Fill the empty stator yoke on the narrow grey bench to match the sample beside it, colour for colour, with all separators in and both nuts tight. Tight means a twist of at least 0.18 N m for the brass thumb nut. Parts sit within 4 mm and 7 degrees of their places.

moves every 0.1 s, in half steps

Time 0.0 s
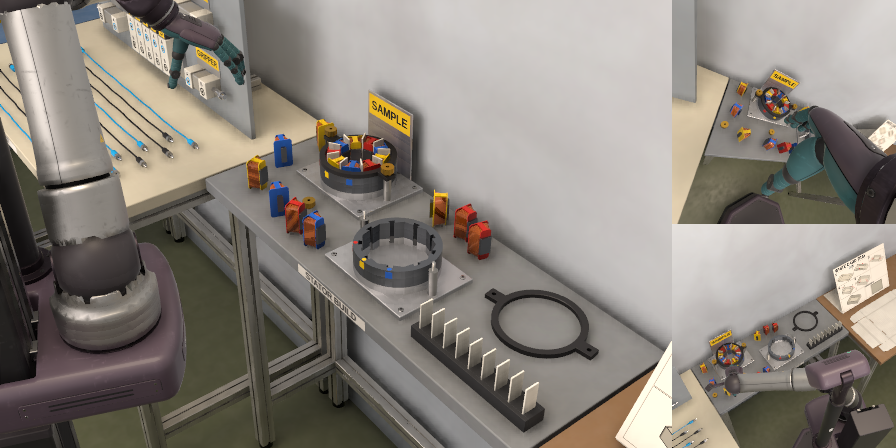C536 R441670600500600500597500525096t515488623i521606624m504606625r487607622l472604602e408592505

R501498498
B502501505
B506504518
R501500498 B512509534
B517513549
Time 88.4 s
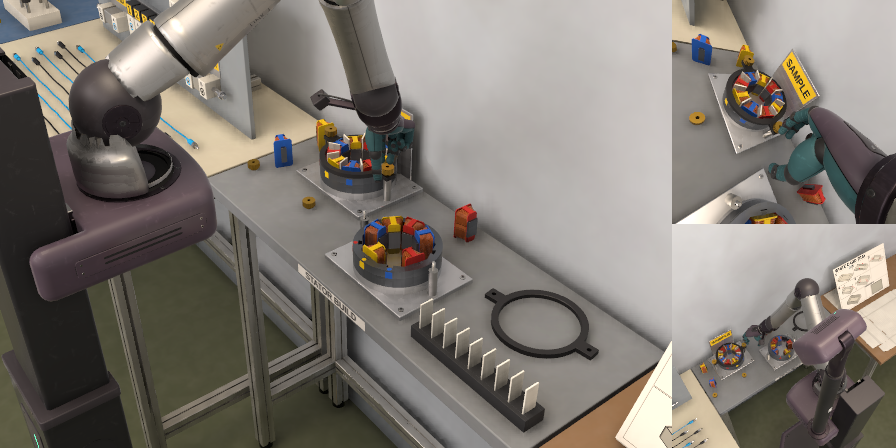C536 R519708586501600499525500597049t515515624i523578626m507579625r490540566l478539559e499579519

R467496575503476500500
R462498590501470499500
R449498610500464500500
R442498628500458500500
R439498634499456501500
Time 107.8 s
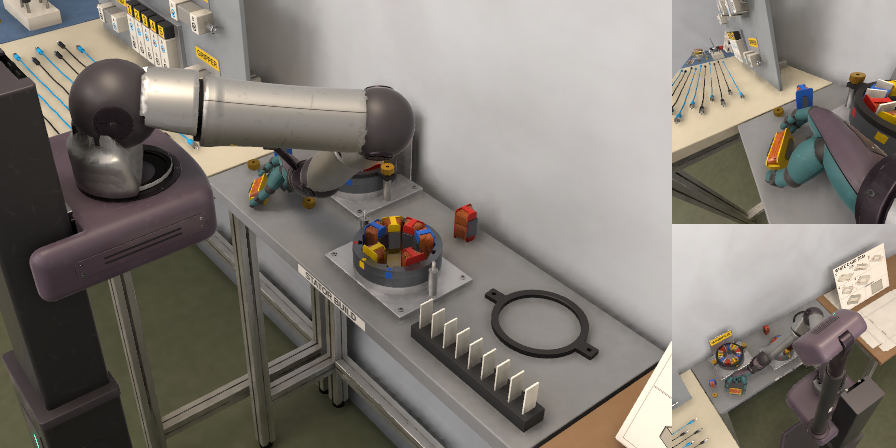C536 R461733606432570521521490597077t515501625i524592625m506594626r490542558l478541553e515643507

Rt500495500i500506500r500498507l501498506
R500496497r500500504l500499503
R500482497r500500504l500500503
R499466499r500500502l500500502
R499450501504496493500r500500502l501499502
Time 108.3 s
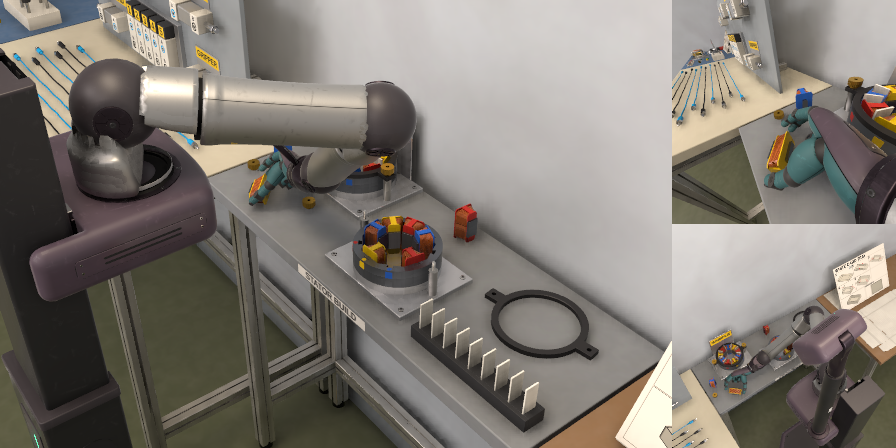C536 R461731606432570521521490597082t515499624i524595625m506595625r490541564l478540557e516641506

R496442504508488485500l501499502
R496448510515474471500r500499501
R494460516520464459500r500499501
R492474515519462458500r500499501
R495482512515468465500
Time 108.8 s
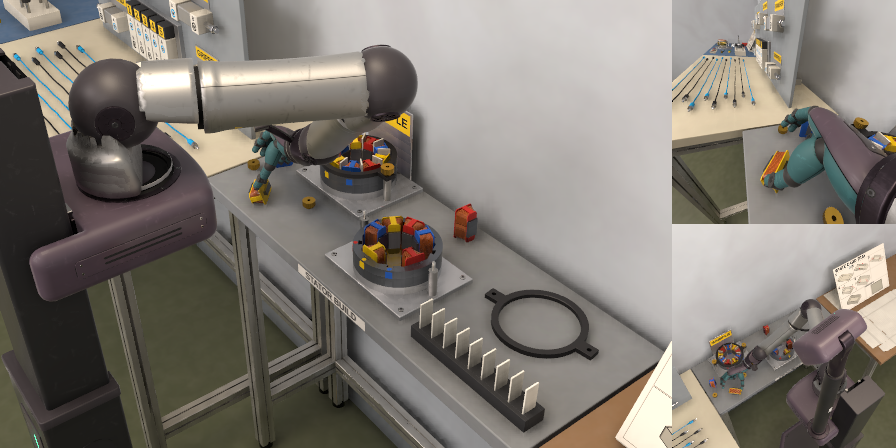C536 R461722609447583517496477597082t515499624i524595625m506595625r490540566l479539559e516630510

R496490504509480478500
hold
R499498499
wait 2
Ri499500500m500499500
Rt500497500i497503500m500486498
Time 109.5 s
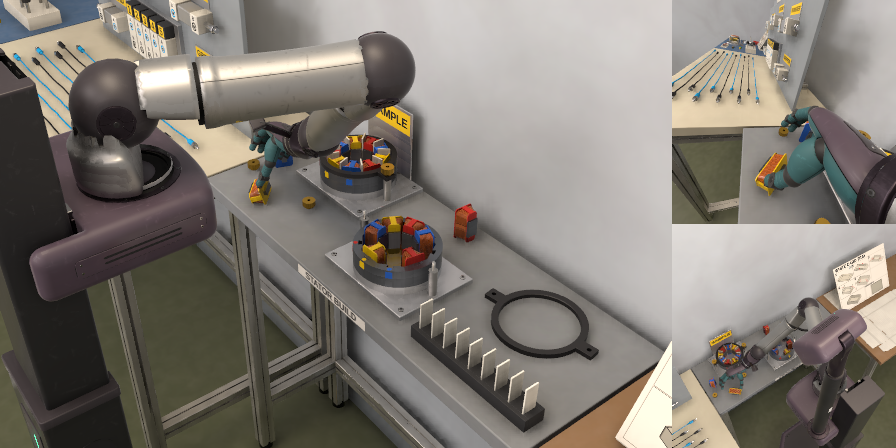C536 R461721609451586517489475596082t515499624i524595625m506595625r490540566l479539559e515626514

Rt500494500i494507500m499461482
Rt500491499i493509499m500455463
Rt500492498i494506498m501466458
Rm501486471
hold
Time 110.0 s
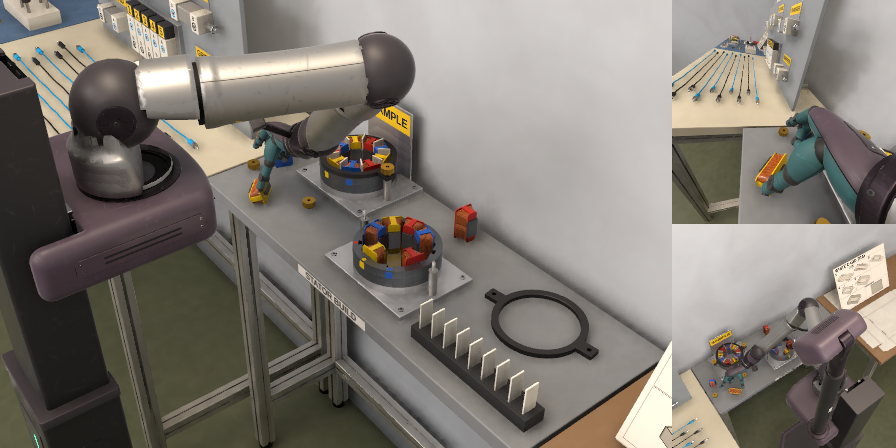C536 R461721609451586517489475596070t515489623i516603625m506545585r490540566l479539559e515626514

Rt500499500m500499494
Rm500500495
hold
hold
R499498499504492493500t500512501i500489500e495482517
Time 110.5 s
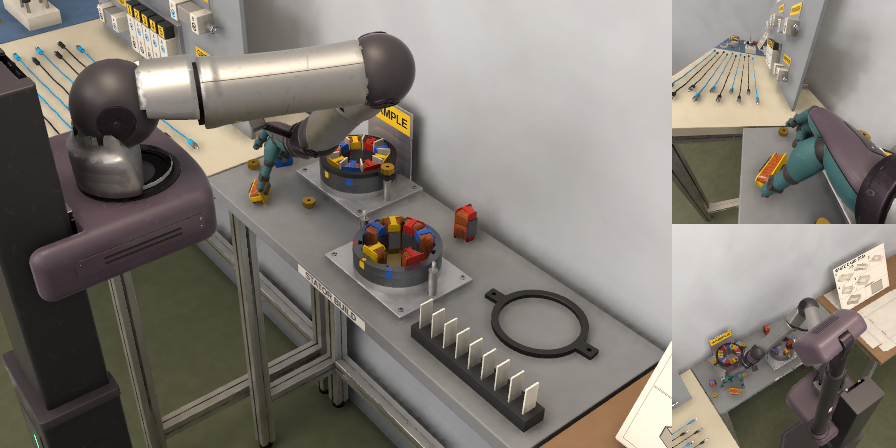C536 R461721609451586517489475596070t515488623i515601625m506544574r490540566l479539559e515626514

R497498500508482485500
R496498502510470477500t500514501i500490500e483452552
R495498503510464471500t500513500i500490499
R496496504510460468500t500513500i500488500e468438571
R496496504510458468500t500512500
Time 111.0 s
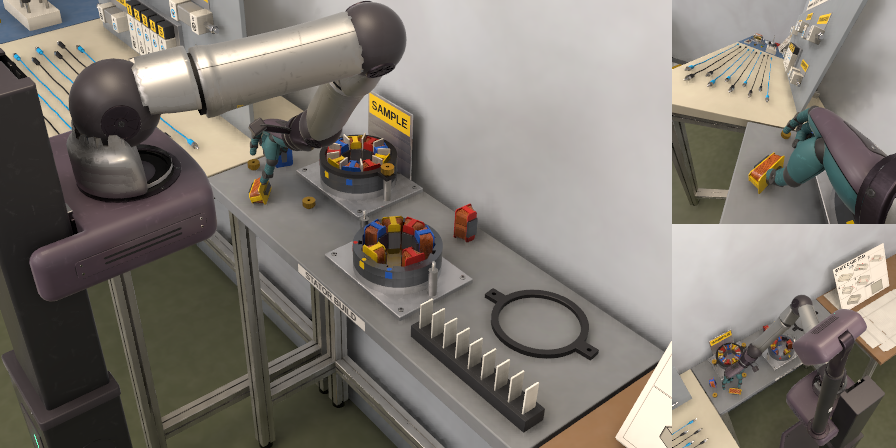C536 R461721610463592513465473590040t515508624i515583625m506544574r490540566l479539559e512617523

R496498502508458470500t500504500i500495500e455436577
R496498502507458468500t500503500
R495496503504456469500t500499500i500499500
R495496503503456470500t500505500i500493500m500500499r500500499e435442579
R495498503500456470500t500502500i500499500m501500500r499500500
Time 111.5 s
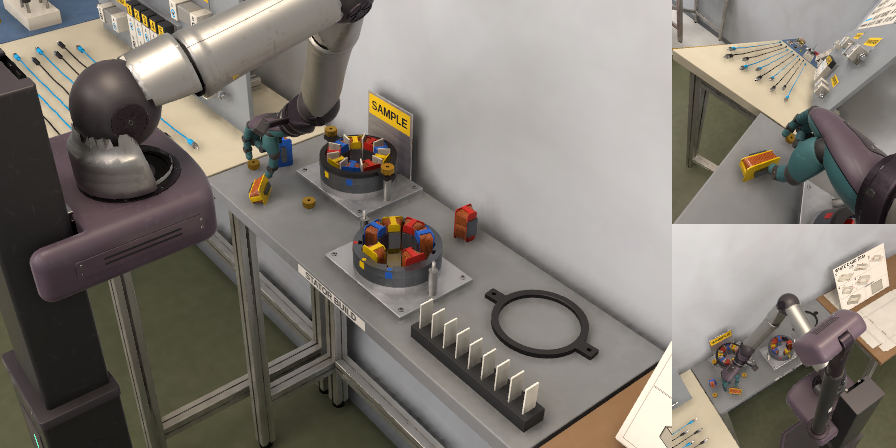C536 R461721611481598508433481572031t515514624i515577625m506544574r490540566l479539559e502605539

R496498504500456470500t500507499i500495499e419448581
R495498503498454472500t500499500i500503500m500500501r500500501
R496498502496454472500t500499500e404458577
R496498502493454472500e394464576
R496498504493454472500e384468576
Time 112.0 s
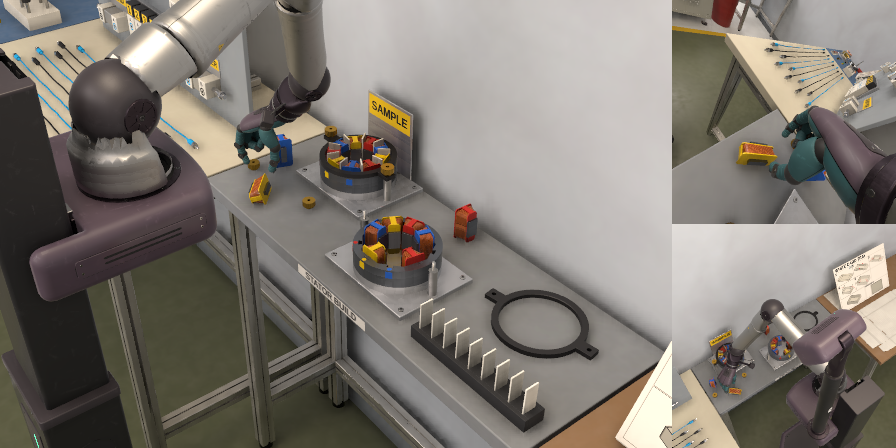C536 R461722612498600504413496549029t515517624i515577625m506543574r490540566l479539559e483595555

R495498503490454472500e388480568
R495498503489456474500e391490561
R496498502489462477500e399498552
R496498502490468481500e412502542
R497498500492478488500
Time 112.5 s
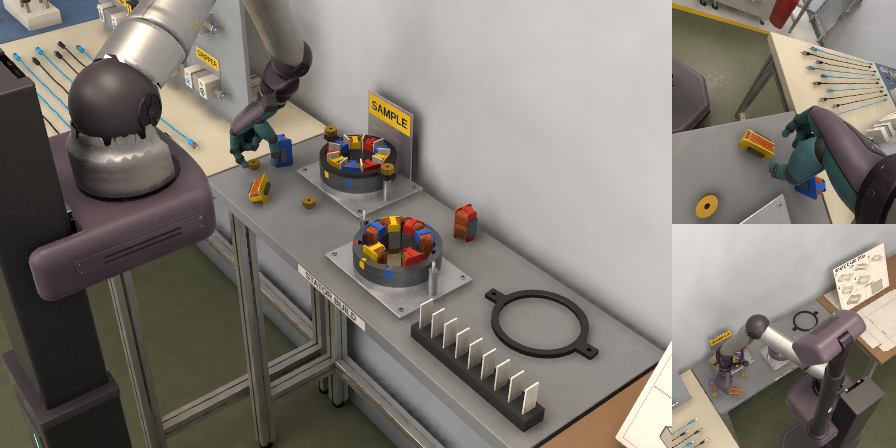C536 R460721613518598499403518516029t515516624i515577625m506543574r490540566l479539559e461592568

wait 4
R500498497
hold
hold
hold
R501514499501502499500
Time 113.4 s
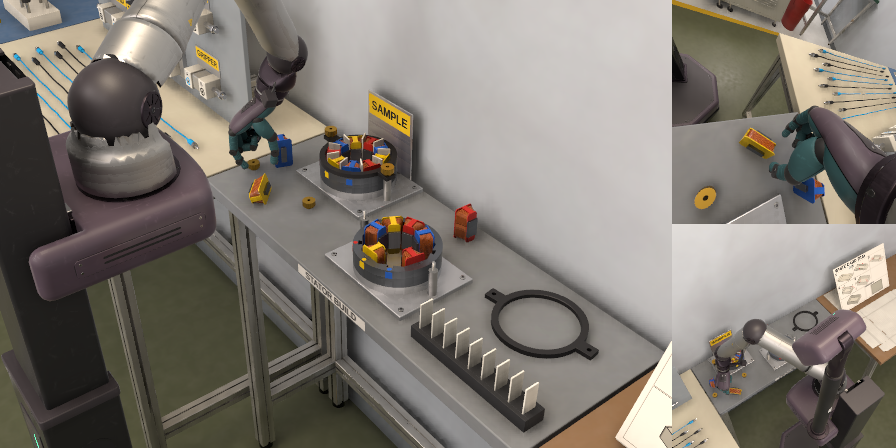C536 R460721613520598497403521511029t515516624i515577625m506543574r490540566l479539559e458592569

R501528499501504499500
R503542497500504500500
R501548499
R501546499
R500540497
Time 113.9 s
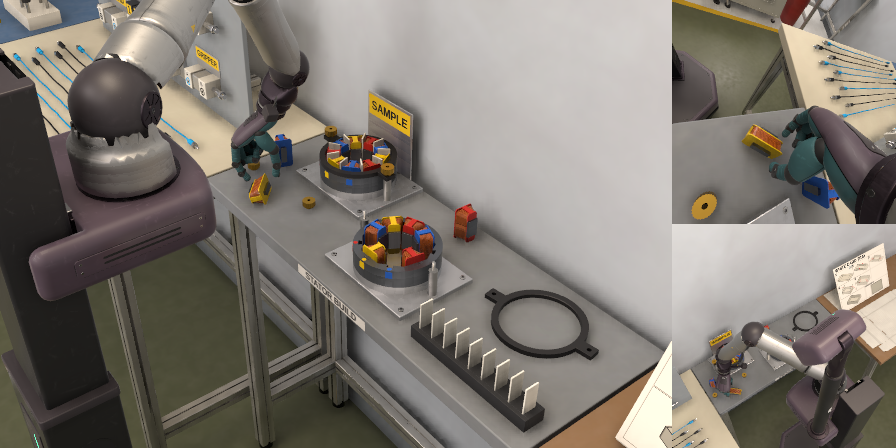C536 R461730613521598497403521512029t515516624i515577625m506543574r490540566l479539559e459599572

R500524497
hold
hold
R500500497
hold
hold
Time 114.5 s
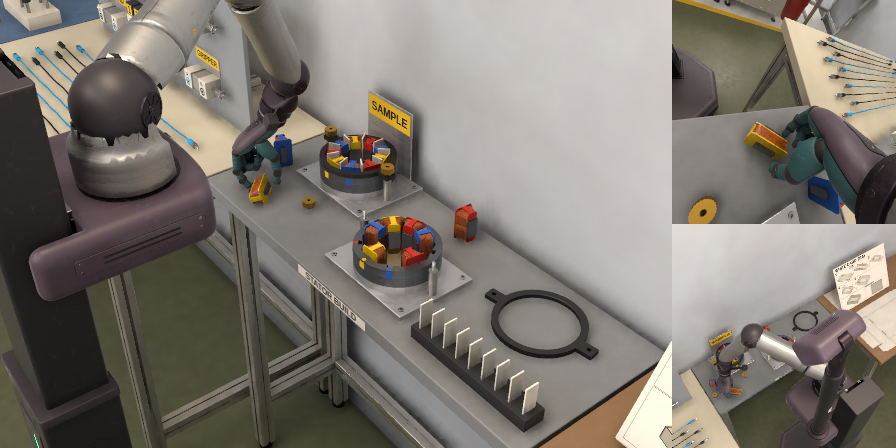C536 R461733613521598497403521512029t515516624i515577625m506543574r490540566l479539559e459602572

hold
Rt500505500i500495500
hold
Rt500505500i500495500
Rt500504500i500495500
Rt500504500i500495500
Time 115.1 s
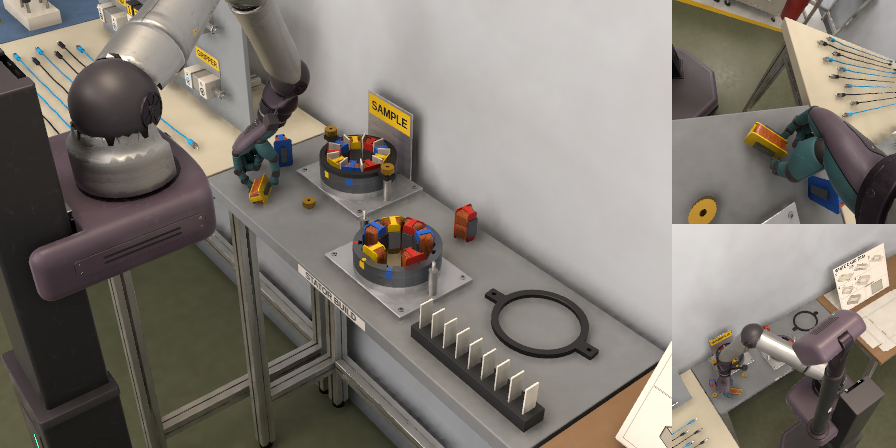C536 R461733613521598497403521512022t515521624i515572625m506543574r490540566l479539559e459602572

Rt500504500i500495500
Rt500504500i500495500
Rt500504500i500495500
Rt500504500i500495500
Rt500504500i499500500
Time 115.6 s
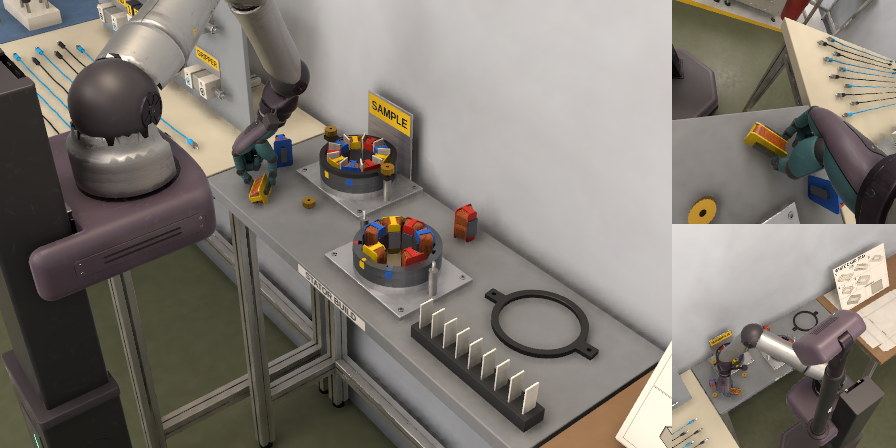C536 R461733613521598497403521512012t515528624i515566626m506544574r490540566l479539559e459602572

Rt500502499i500497499
Rt500506499i501492498m500500498r500501498l500501499
Rt500506498m500500497r500500497l501500497
Rt500507499i501491498m500500497r500500497
Ri501492498m500500497r500500497l501500497
Rm500500497r500500497
R500496497m500500497r500500497l500500498
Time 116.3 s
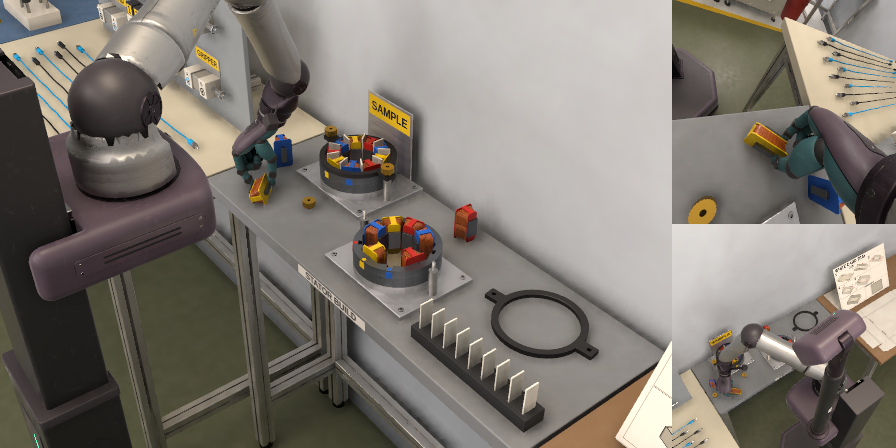C536 R461733613521598497403521512011t515528625i515564626m506544570r490540561l479539555e459602572

R500492497
R500484497t500507498m500500497r500501497l500501498
R498476496
R498470496501502501500
R498466490502502504500m500501498r499501499l500501499
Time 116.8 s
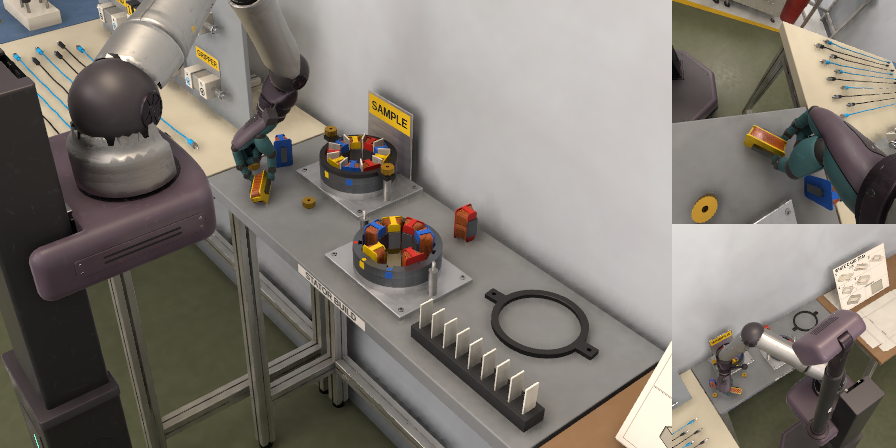C536 R461730613520598497403521513011t515528624i515564626m506544566r490541558l479540553e459599572

R499466486502500507500
R500470479502500510500
R500474476501500511500
R500476473501500514500
R498478472501500514500e534488480
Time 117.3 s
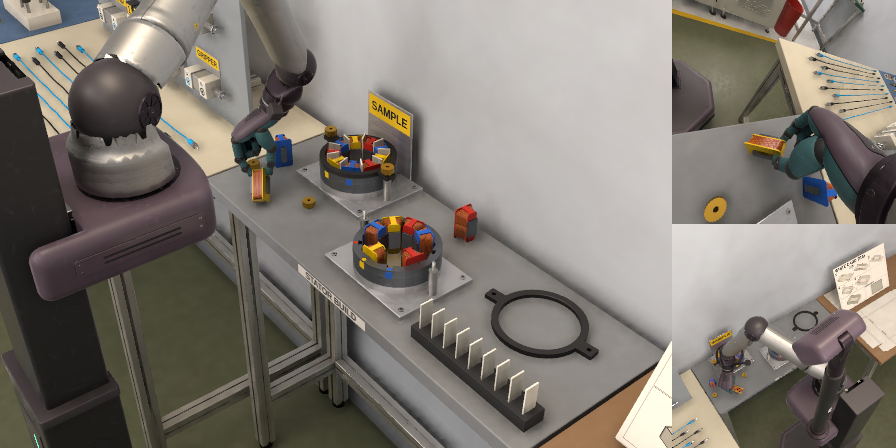C536 R461724609513599498402513513012t515528624i515564625m506545565r490541558l478541552e462594568

R500478470502500515500
R500480467502500515500
R498480469504500514500
R498480472505500512500
R499484480510500509500
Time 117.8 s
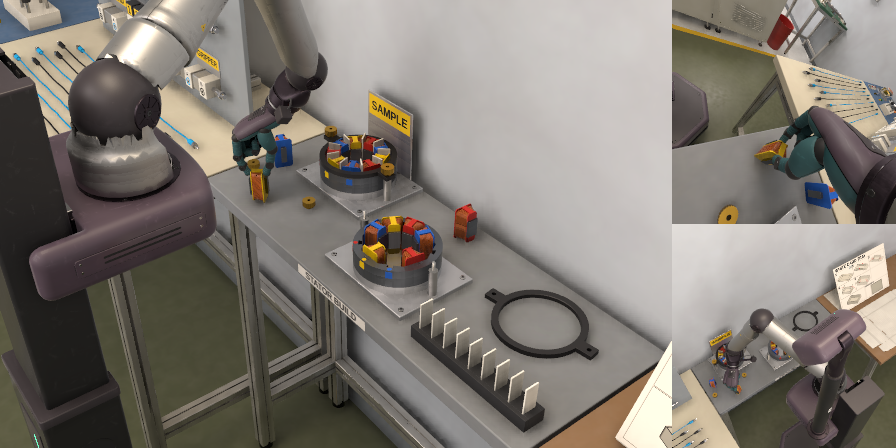C536 R460720603502600501401502513012t515528624i515564625m506545565r490541558l478541552e470591563

R501492490517500505500
R501498499523500502500
R500498503525500499500
R500500503525500496500
R500500503522500496500
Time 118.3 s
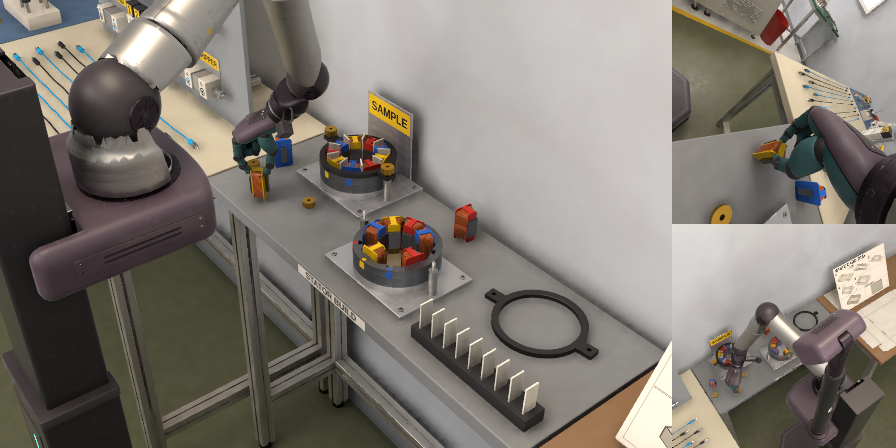C536 R460720604502598517401500514012t515528624i515564625m506545565r490541558l478541552e476590558

R499506501518500498500
R500508500
R500512497506500500500
R500510497
hold
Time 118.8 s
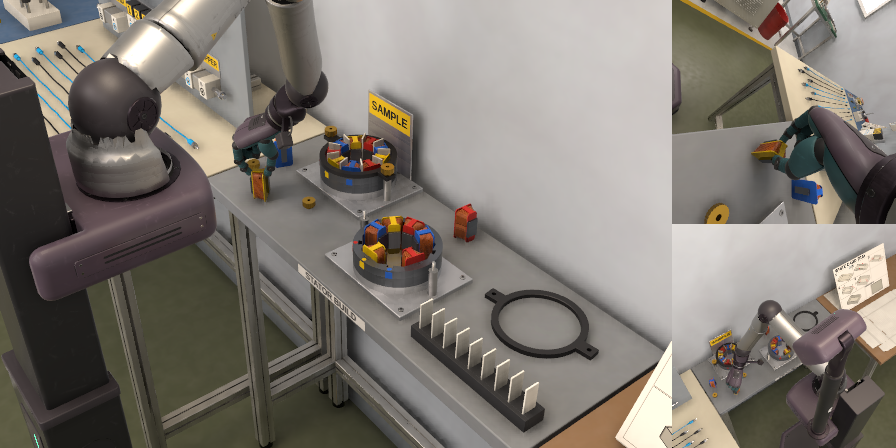C536 R460722605503597524401500514012t514527624i515564625m506545565r490541558l478541552e480591556

hold
R500504497
hold
Rt502507498i501493498r500501499
hold
Rt501504499i500497499
R498502496t499500500i500500501r500499500
Rt500498500i500502500
Rt500496500i500504500
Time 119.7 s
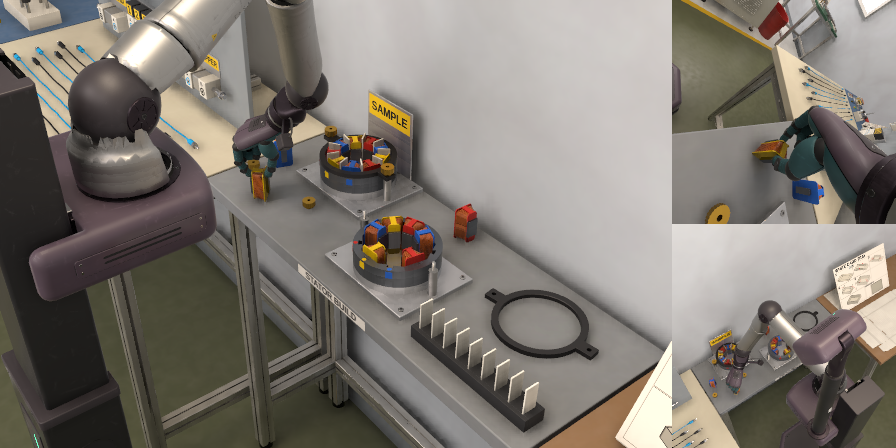C536 R460723605503597524401500514013t514527624i515565626m506545565r490542557l478541552e481592556

Rt500490500i500511499m500500502r500500502l500500502
Rt501484500i500518500m500498504r500500504
Rt501488500i500514500m500500506r500499503l501497503
Rm500500506r500500502l501498503
Rm500500505r500500502l501499503
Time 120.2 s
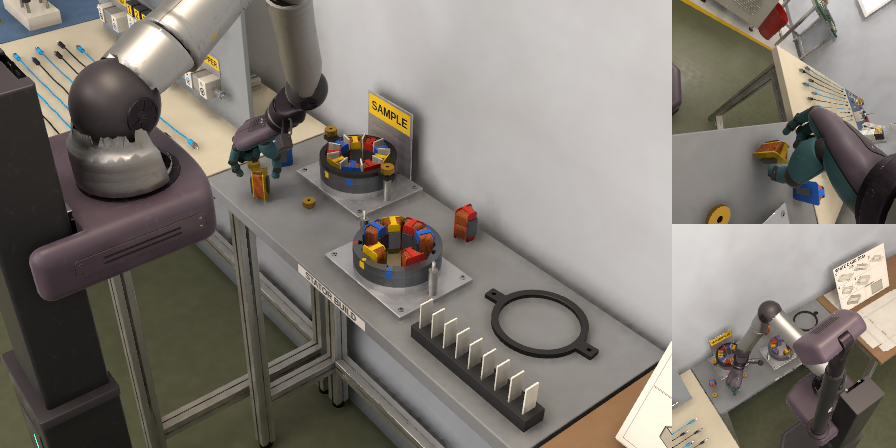C536 R460723604503597524401500514037t515511624i515583625m506544571r490540561l479539556e481592556

Rr500500502l500500502
Rr500500502l500500502
Rm500500501r500500502l500500502
R500492497r500500502
R500478497r500500502
R501460501490500502500
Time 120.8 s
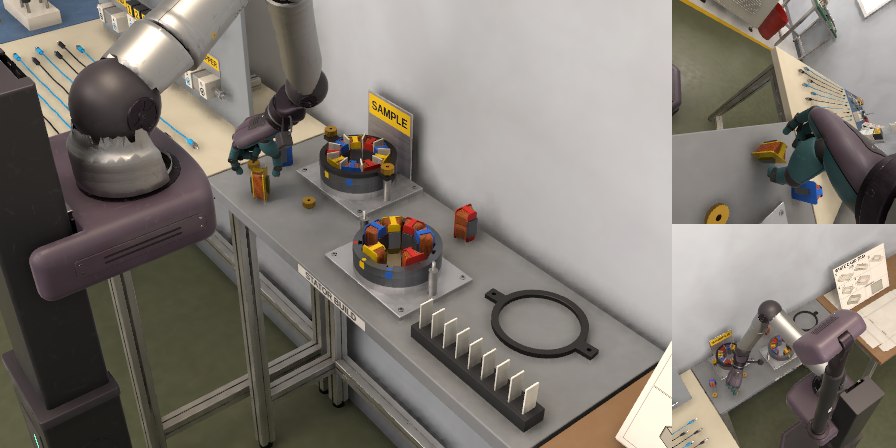C536 R460721604503597524401500514038t515510624i515583625m506544574r490541565l479539559e480591556

R503444505472500504500
R505442510462502503500
R503452508462502503500
R503468505473502503500
hold
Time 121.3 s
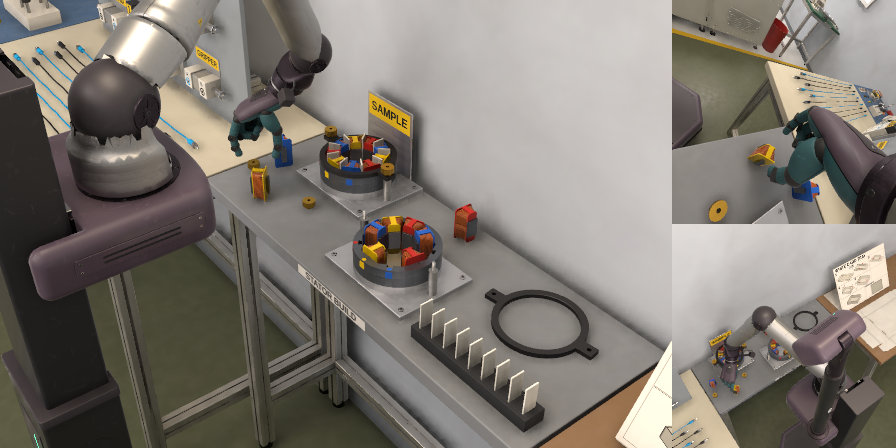C536 R461711606500600501401500515038t515510624i515583625m506544574r490541566l479539559e469586561

hold
hold
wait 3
Rt500498501i501504501m500500504
Rt500491501i503511501m499505522
Rt500483500i505518500m498528544
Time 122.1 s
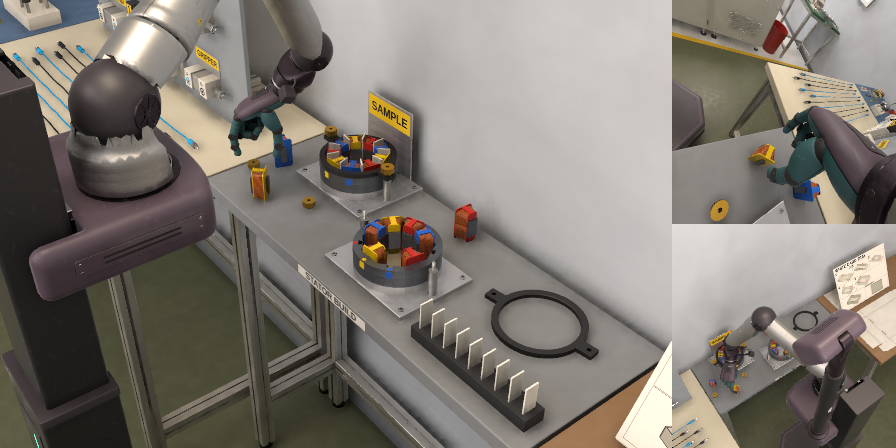C536 R461711606500600500401500515040t515509625i516586626m506543577r490541566l479539559e468586561

Rt500481498i506517498m498552544
Rt500486498i506511498m498551527
Rm503537507
Rm502517500
Rm502508499
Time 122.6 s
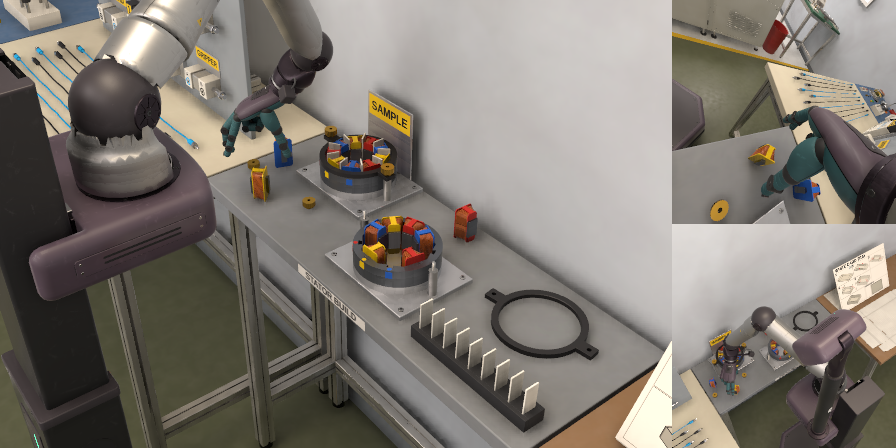C536 R461711606500600500401500515096t515488623i524605625m505602626r490541566l479539559e468586561

Rt500505502i500494501m501494500
R500502497t500512502i500488501m500488500
R500508497t500511501i500487500m500488500e507510501
R500514497t500512500i500489500m500488500e509514502
R500516497t500507500i500489500m500488500e509518505
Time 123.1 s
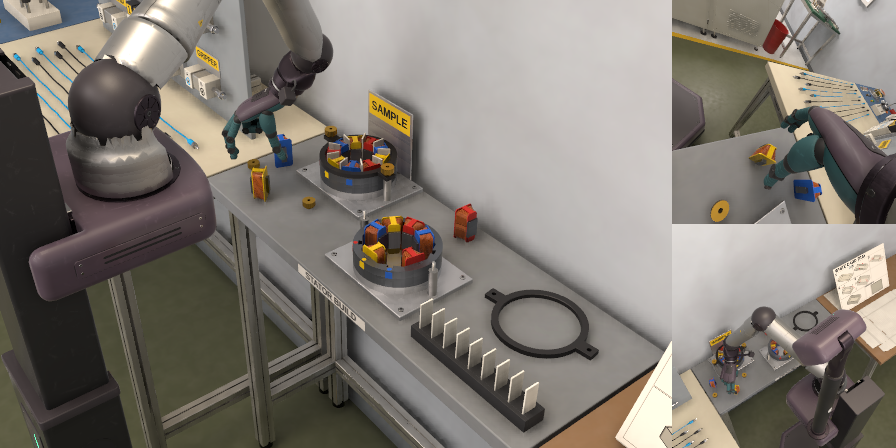C536 R461713605500600500401500515077t515500626i524591625m506592625r490541566l479539559e469587561

R499518499i500488500m500488500e506516505
R499518499t500503498i500496500m500495500
R500518497t500509499i500496500m500495500
R500514497t500511500
R500508497t500502500i500496499m500496499
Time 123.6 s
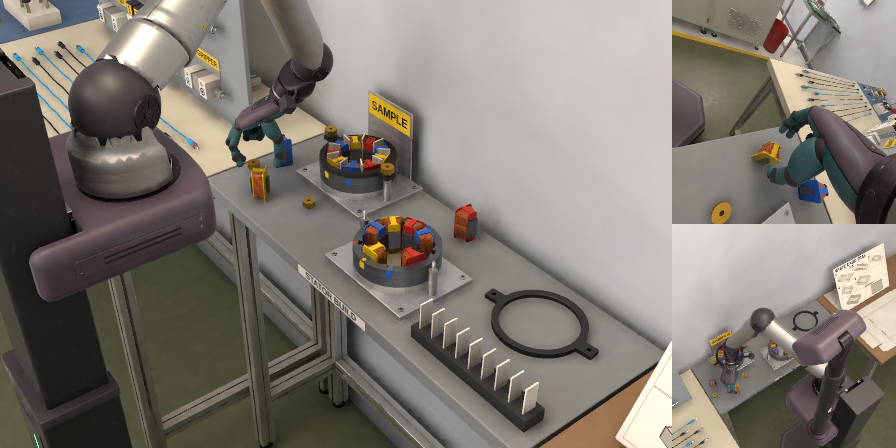C536 R461716606500600500401500515056t515509624i524581626m506580625r490541566l479539559e470590562

Rt500503500i500499500m500499500
R500500497t500503500i500498500m500499500
Rt500508500i500497500m500497500r500500498l500501498
Rt500502500i500499500m500499500r500499500l501500500
Ri500502500m500501500l500500501
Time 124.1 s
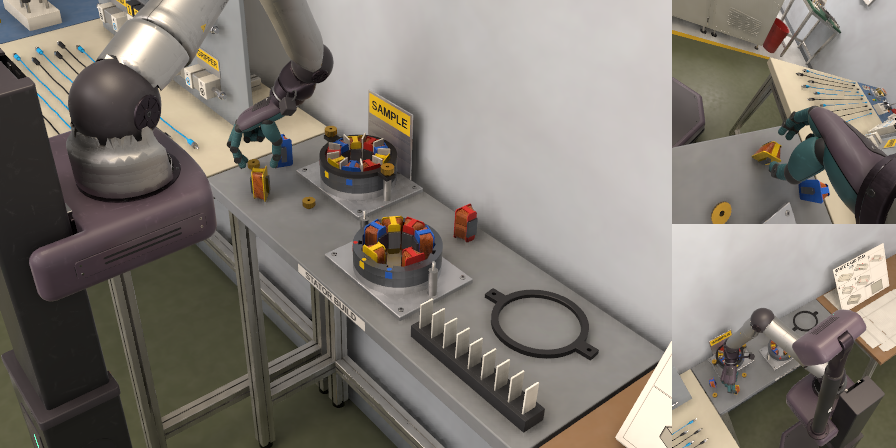C536 R461717606500600500401500515046t515516624i524577625m506577625r490540565l479539559e470591563

hold
Rm500502500r500500501l500500501
Rt500499500
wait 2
R500508497
R499520499
R499528499500498500500
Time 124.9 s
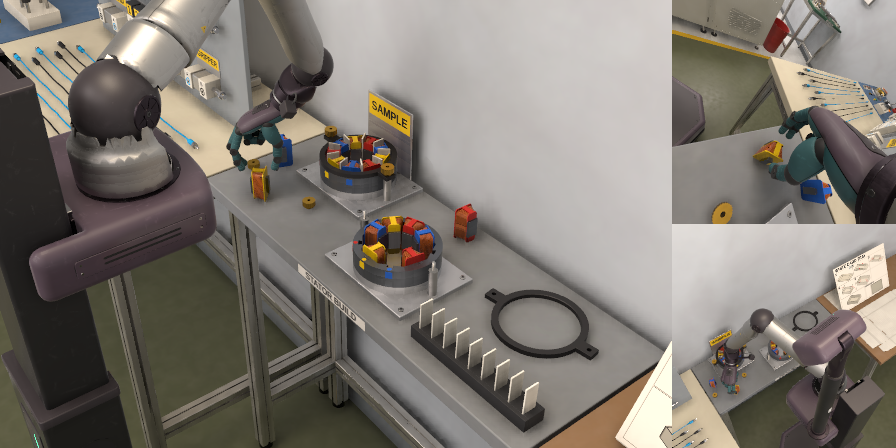C536 R461719606500600500401500515049t515515624i524579625m506579625r490540566l479539560e470592563

R499528499
R499518499
R498508496
hold
hold
hold
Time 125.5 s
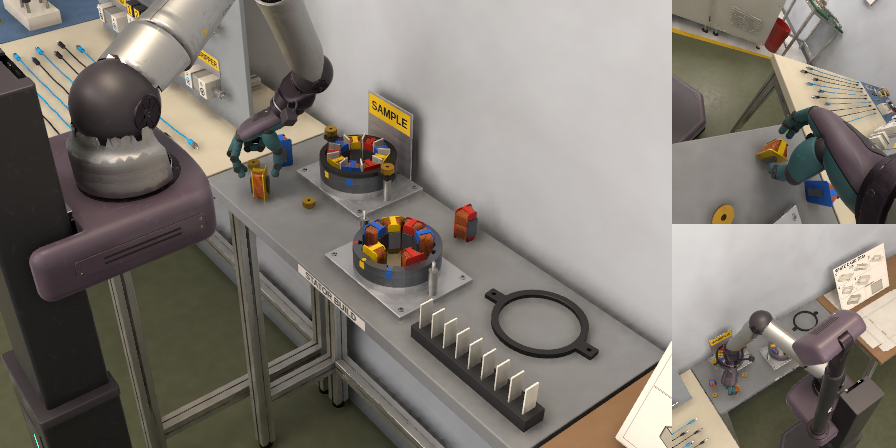C536 R461722606500600500401500514049t515515624i524579625m506579625r490540566l479539560e471595564

Rt500505500i500495500m500495500
hold
Rt500505500i500495500m500495500
Rt500504500i500495500m500495500
Rt500504500i500495500m500495500
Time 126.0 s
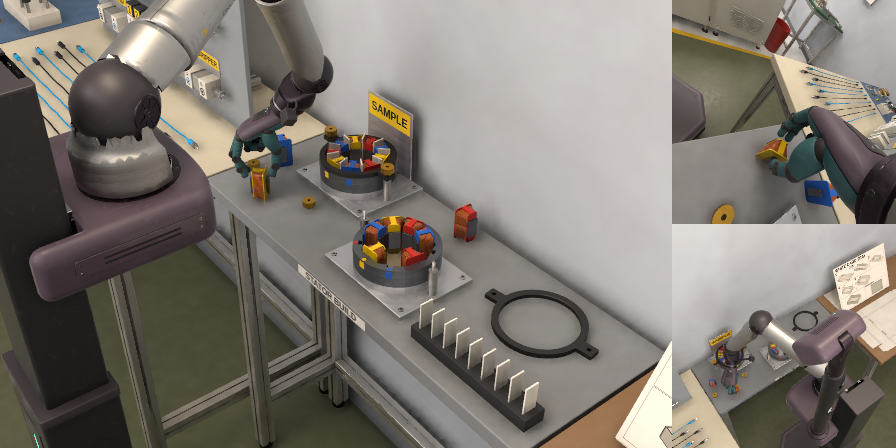C536 R461722606500600500401500514036t515521624i524572625m506572625r490540566l479539560e471595564

Rt500504500i500495500m500495500
Rt500504500i500495500m500495500
Rt500504500i500495500m500495500
Rt500504500i500495500m500495500
Rt500505500i500495500m500495500
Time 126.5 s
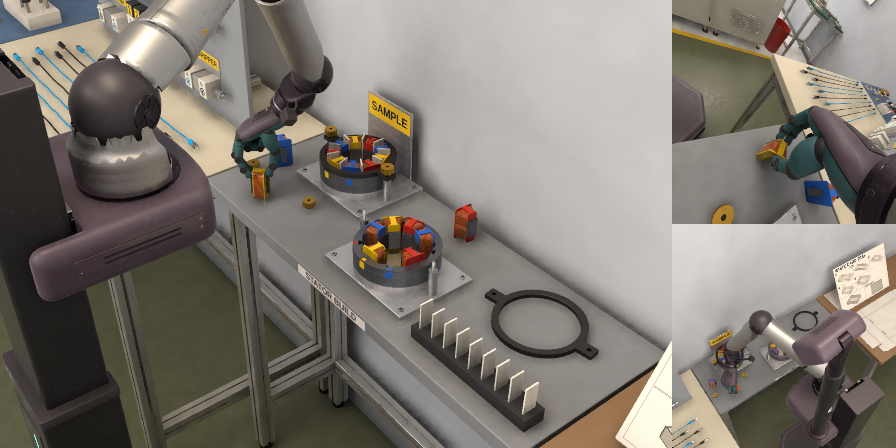C536 R461722606500600500401500514024t515526625i524565625m506565625r490540566l479539560e471595564

Rt500502500i500497500m501500500
R500500497t500507498i499497499m500497499r500500499l500500499
Rt501515496i499494498m500494497r500500497l501500497
Rt502520494i499491497m499490496
R500496497i499490497r500500497
R500478497t502519494i498489497m499489496r500500497l501500497
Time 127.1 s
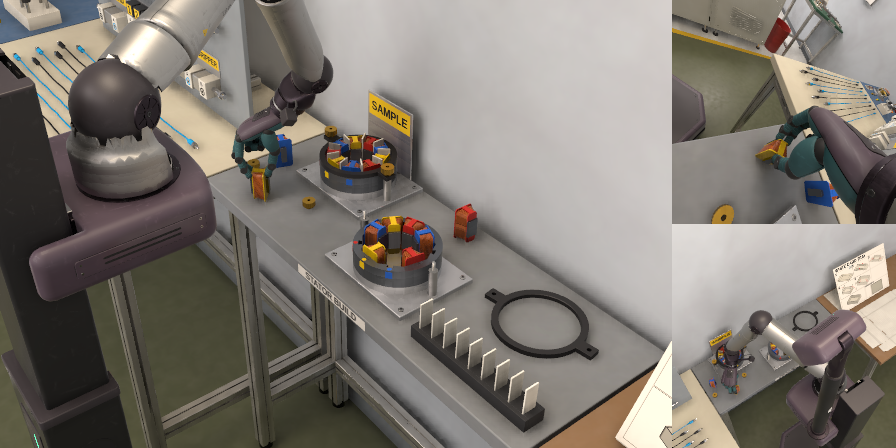C536 R461723606500600500401500514021t515528624i524564625m506564625r490540563l479539557e471595564

R500456497
R499422499m500490496r500500497
R501394496r500500497l500500498e483426468
R512382487500502500500
R530388470
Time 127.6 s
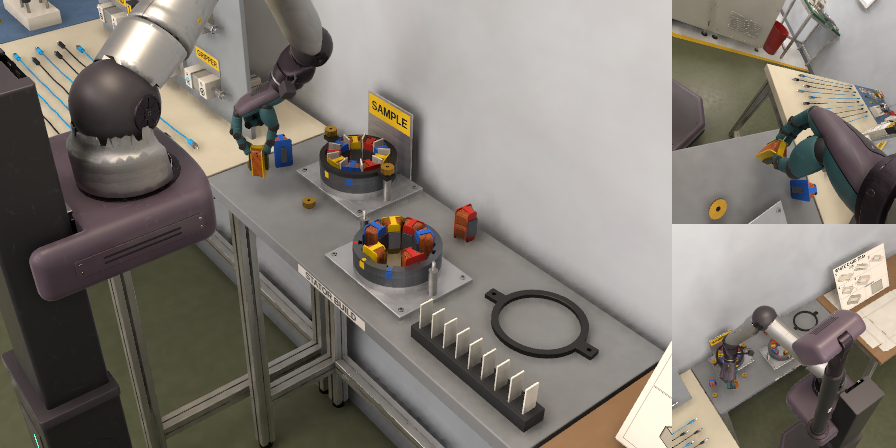C536 R461709606500600500401500514020t515528624i523564626m506563625r490539559l479539554e468583559

R561424444500506500500r500501498l500501498
R591460420500510500500
R611488403499512501500e553484450
R618496396499514501500i499490497r499501499l500501499e558494450
R616498395500514500500e558498450
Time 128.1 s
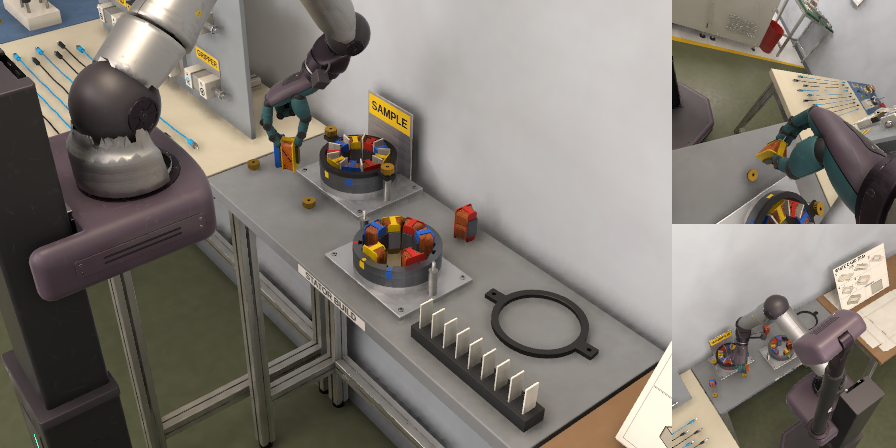C536 R477697592500600500402500520020t515528624i523564626m506563625r491540557l479540552e474575548

R616498395499512499500e555502450
R616498395499512499500t501520494r500502499l500501500
R618498396500512500500
R618498396500512500500
R618498396500512500500
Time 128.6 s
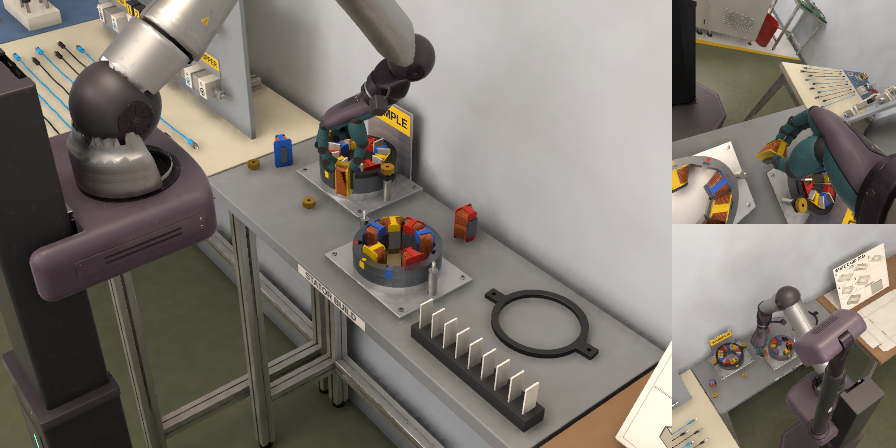C536 R505697568500600500405500530020t515528624i523564626m506563625r490543556l478542551e486576537

R618498396500514500500
R616498395500514500500e558532447
R615500396499512499500e558536445
R607506402499512499500e555544450
R578520428e543548476
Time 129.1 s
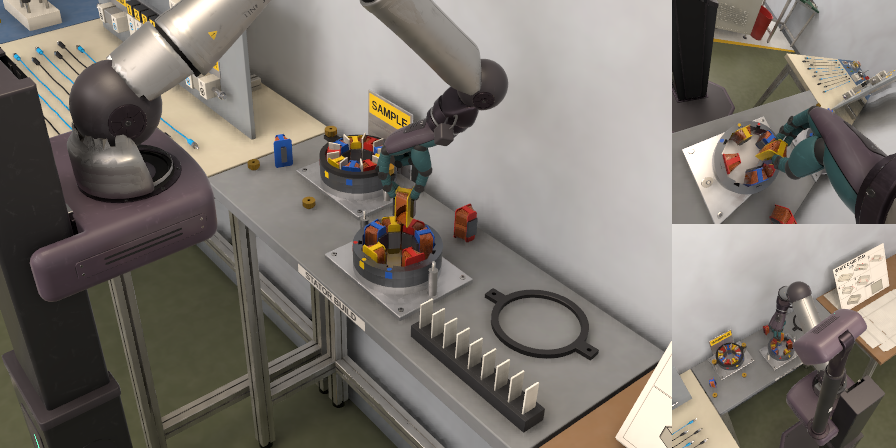C536 R528697548500600500408500538020t515528624i523563626m506563625r490543556l478542551e498583526

R546532458e527548503
R518528483e512532514
R504514496e505516510
Re502504504
hold
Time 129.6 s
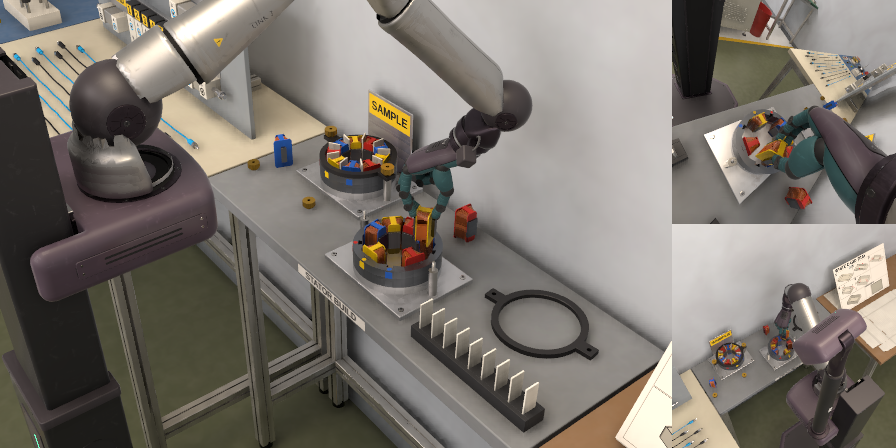C536 R536702540500600500409500541020t515528624i523563626m506563625r490543556l478542551e502589527

hold
hold
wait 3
R499506499
R499518499
R499528499
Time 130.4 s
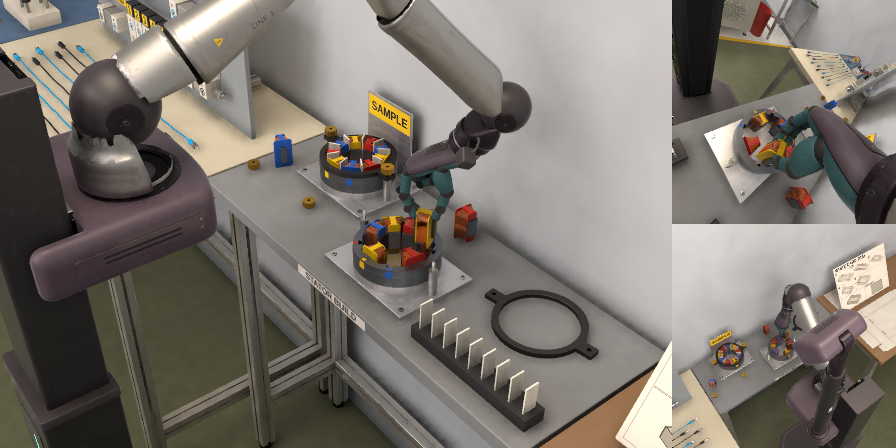C536 R536703540500600500409500541020t515528624i523563626m506563625r490543556l478542551e502590527

R500534500
R499534499
R499532499
R499526499
R499522499
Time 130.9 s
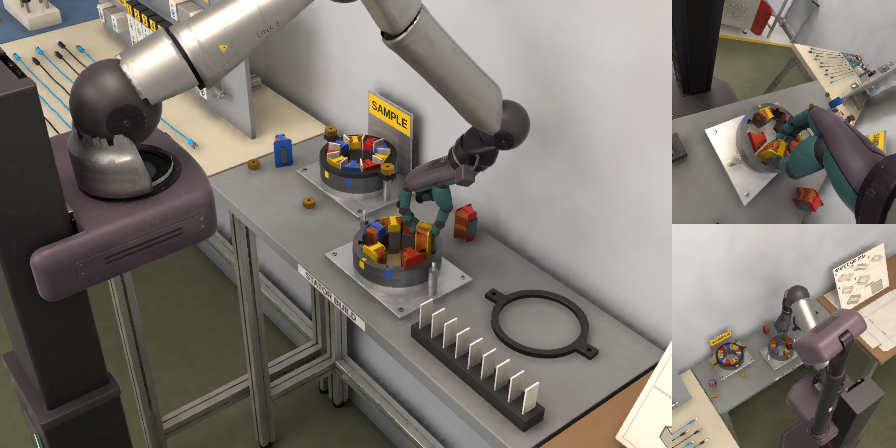C536 R536711540500600500409500541020t515528624i523563626m506563625r490543556l478542551e504595528

hold
R499506499
R499500499
hold
hold
R499510499
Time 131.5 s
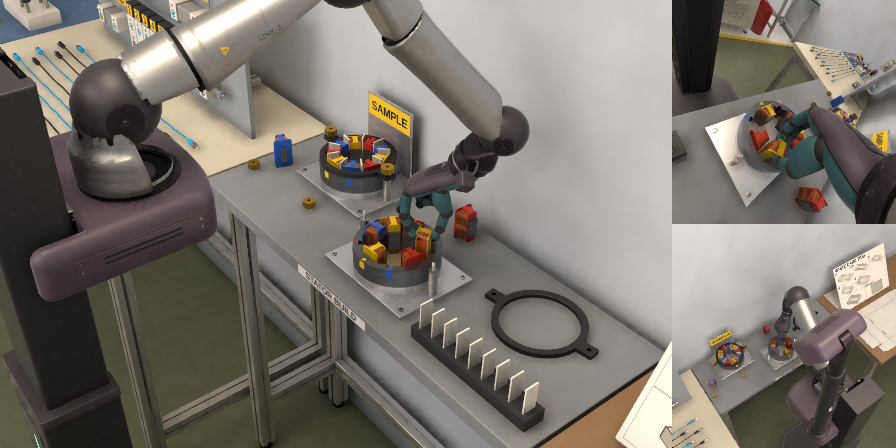C536 R537713540500600500409500541020t515528624i523563626m506563625r490543556l478542551e505597528

R499524499
R499534499
R499534499
R499524499
hold
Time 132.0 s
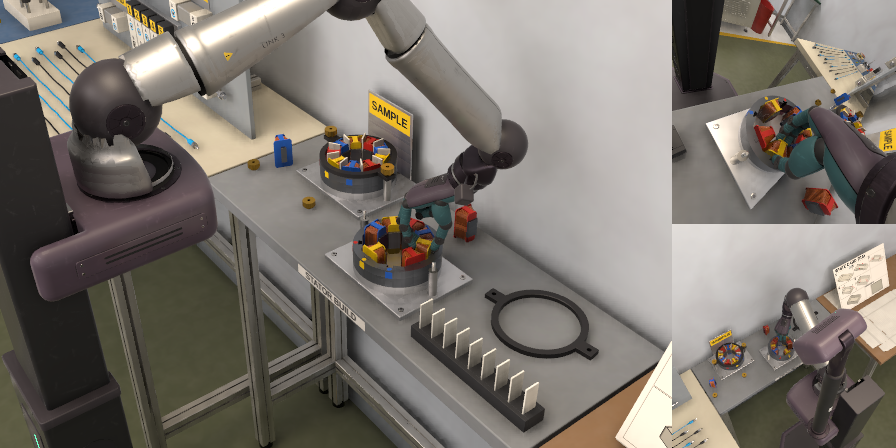C536 R537720540500600500409500541020t515528624i523563626m506563625r490543556l478542551e506601528

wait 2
R499500499t501510497i500495498m499495498
Rt501500500i500499500m500499500
Rt500498500i500502500m500502500
Rt500496500i499504500m500504500
Rt500490500i500511500m500511500r500499502l500499501
Rt500485500i500514500m500514500r500497503l500500503
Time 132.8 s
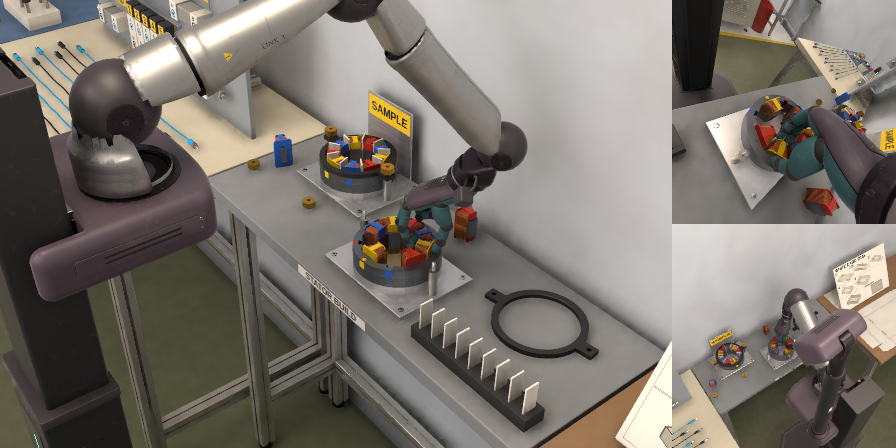C536 R537720540500600500409500541027t515525624i523567625m506567625r490543556l478542551e506602528

Rt500485500i500510500m500510500r500498506l500499504
Rt500492500r500499504l501497504
Rt500501500i500501500r500500503l501498505
Rt500504500r500500502
R499490499r500500502
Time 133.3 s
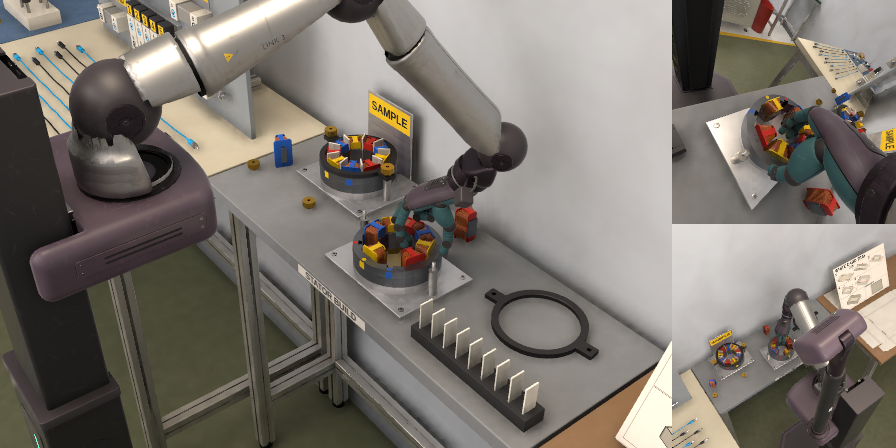C536 R537720540500600500409500541052t515512624i523579626m506579625r490540562l479539557e507602528

R499476499r500500502l500500502
R503452505500506500500r500500502
R514430518501512499500r500500502
R533430541503526497500r500500502e488464492
R555452568504542496500e498490493
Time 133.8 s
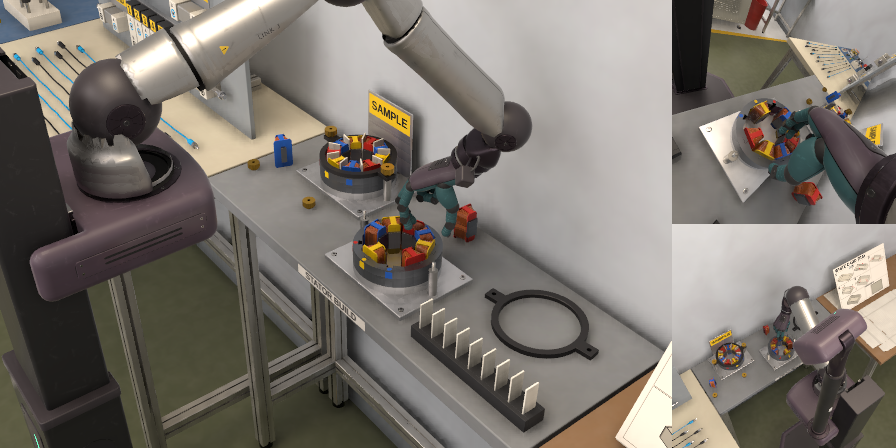C536 R539710543501600500412501547049t515514624i523579626m506579625r490540565l478539560e504595528

R571478591507556495500e508516494
R581492602508562494500
R576508598510558492500
R563530583508550494500
R544546559507536495500
